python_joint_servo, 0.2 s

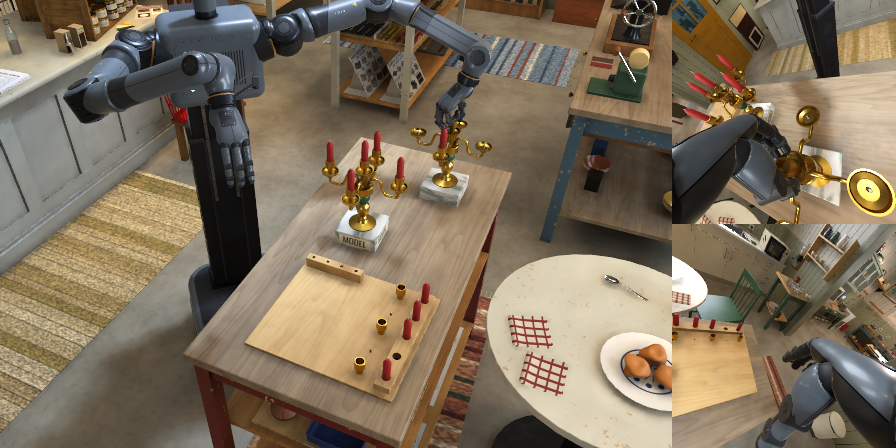R joints 79 45 -47 90 -123 91 -127, 607 -25 424, 0 0 -100, 100 0 0, 96, tips 17 -13 122, 29 106 123, 6 107 125, -18 107 121. L joints 50 108 -91 57 -36 85 42, 339 675 271, -3 28 -96, -5 96 28, 35, tips 17 -21 124, 26 -72 124, 6 -73 124, -13 -40 67. Torso joints 796. Base. Camera 1791 -180 1205, -74 24 -63, 31 95 0
right.servo_j([1.375, 0.778, -0.822, 1.565, -2.150, 1.595, -2.219])
right.gripper.move(0.096)
right.move_thumb(0.017, -0.013, 0.122)
right.move_index(0.029, 0.106, 0.123)
right.move_middle(0.006, 0.107, 0.125)
right.move_ring(-0.018, 0.107, 0.121)
left.servo_j([0.870, 1.882, -1.581, 0.994, -0.635, 1.481, 0.739])
left.gripper.move(0.035)
left.move_thumb(0.017, -0.021, 0.124)
left.move_index(0.026, -0.072, 0.124)
left.move_middle(0.006, -0.073, 0.124)
left.move_ring(-0.013, -0.040, 0.067)
torso.move(0.796)
base.move(0.000, 0.000, 0.000)

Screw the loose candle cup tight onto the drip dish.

right.servo_j([1.375, 0.779, -0.822, 1.567, -2.150, 1.595, -2.219])
left.servo_j([0.823, 1.962, -1.597, 1.099, -0.487, 1.287, 1.128])
left.gripper.move(0.036)
left.move_thumb(0.017, -0.020, 0.123)
left.move_index(0.025, -0.072, 0.124)
left.move_middle(0.006, -0.072, 0.124)
